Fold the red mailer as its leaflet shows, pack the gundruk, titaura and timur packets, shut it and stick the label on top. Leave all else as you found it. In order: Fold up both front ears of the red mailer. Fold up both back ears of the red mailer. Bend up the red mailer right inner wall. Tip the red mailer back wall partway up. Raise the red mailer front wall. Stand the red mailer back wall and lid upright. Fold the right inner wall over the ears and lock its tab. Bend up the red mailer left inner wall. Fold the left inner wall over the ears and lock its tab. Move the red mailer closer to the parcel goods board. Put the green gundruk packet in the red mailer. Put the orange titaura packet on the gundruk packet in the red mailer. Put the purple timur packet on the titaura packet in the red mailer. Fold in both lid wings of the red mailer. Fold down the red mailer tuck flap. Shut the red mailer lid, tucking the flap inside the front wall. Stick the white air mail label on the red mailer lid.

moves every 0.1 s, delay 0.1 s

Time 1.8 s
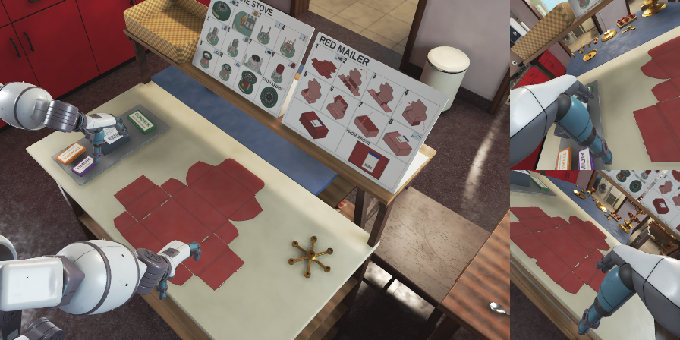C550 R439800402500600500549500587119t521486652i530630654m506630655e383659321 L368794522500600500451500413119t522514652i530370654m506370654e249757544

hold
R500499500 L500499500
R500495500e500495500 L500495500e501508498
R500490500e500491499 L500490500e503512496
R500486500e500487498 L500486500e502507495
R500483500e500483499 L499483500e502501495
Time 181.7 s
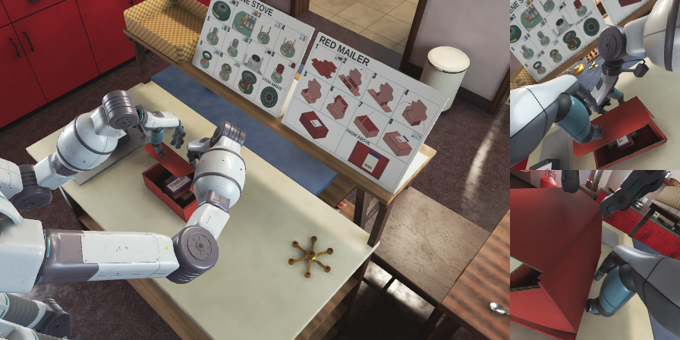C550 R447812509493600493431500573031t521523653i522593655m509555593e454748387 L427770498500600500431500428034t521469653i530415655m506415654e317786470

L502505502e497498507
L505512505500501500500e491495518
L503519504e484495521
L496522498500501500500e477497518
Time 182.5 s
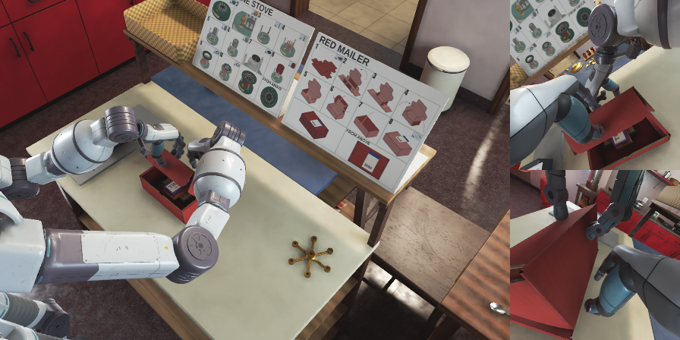C550 R447812509493599493431500573031t521523653i522593655m509555593e454748387 L425784496504600505430506429037t521470653i530413655m506413654e302787475

L490528491512500488500m500502500
L492526494513500487500i500503499m500502500
L494523496514500486500t500497499
L494524494514500486500t500496499
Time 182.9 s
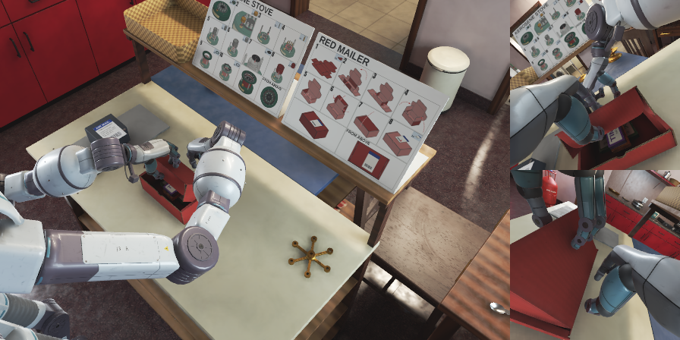C550 R447812509493600493431500573031t521523653i522593655m509555593e454748387 L422795493525593526435536433038t521473654i530415654m506414654e283792466

L492523492513500487500t501494499m500502500
L490521490513500487500t501493499
L491516491507500493500t501491499i500503500m500503499
L494509494496500503500t501492499e496499501
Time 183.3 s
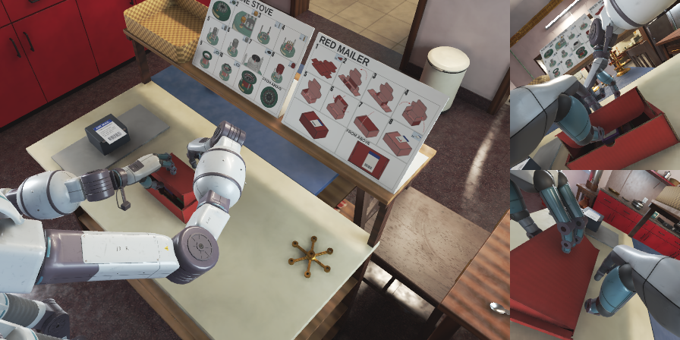C550 R447812508493600493431500573031t521523653i522593655m509555593e454748387 L419801490536585538440552439039t521471653i530413655m506412655e269794456

L497502497489500510500t500493499
L498502498488500513500t500494499m500506498
L498505497487500513500
L498506498487500512500m500506499
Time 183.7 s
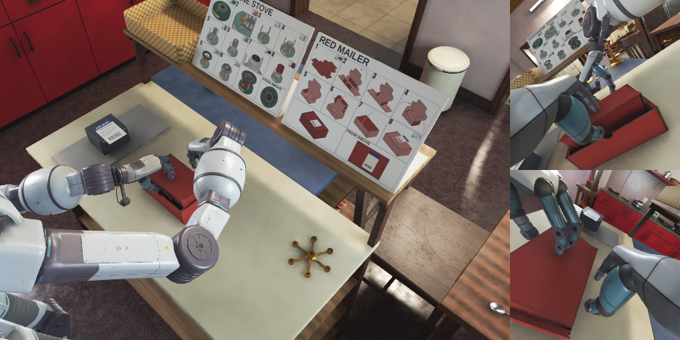C550 R447812509493599493431500573031t521523653i522593655m509555593e454748387 L417803488523594524434533433040t521472654i530413655m505410655e276794460

L498510499487500513500
L499516499487500513500t501491499
L501513501490500510500t501489498i500505499e517498507
Lt501494499i500503499
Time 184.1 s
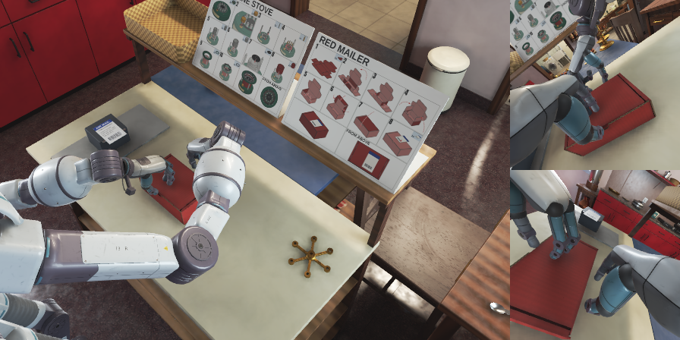C550 R447812508493600493431500573031t521523653i522593655m509555593e454748387 L416806487508599508430511429034t521469653i530415655m505416654e284793463

hold
L500507501t501494499i500504499
Ri500499500 Lt501495500i500504500
R505490498t500504500i500496500 L500494505499501501500
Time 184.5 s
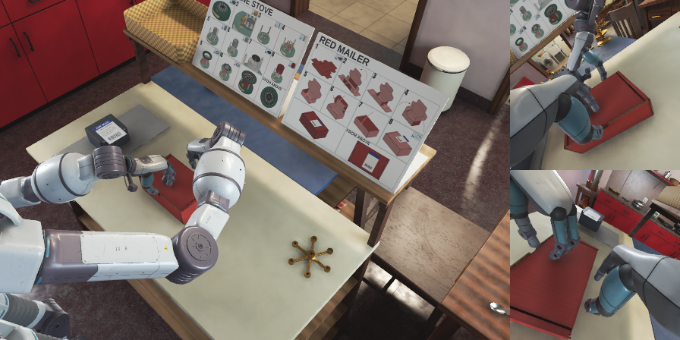C550 R447812508493600493431500573031t521523653i522593655m509555593e454748387 L416806487506600506430509429032t521468653i530415654m505416654e284793463

R510476494t500507500i501492500 L499475512498503502500
R513466490500501500500t500510500i501490500e515484488 L498460523498507503500t500503500i500498500m500499500
R510465486499502501500t500511500i501489500 L495459531496510505500
R505476486499502501500t500509500i501495500 L494474525496508505500
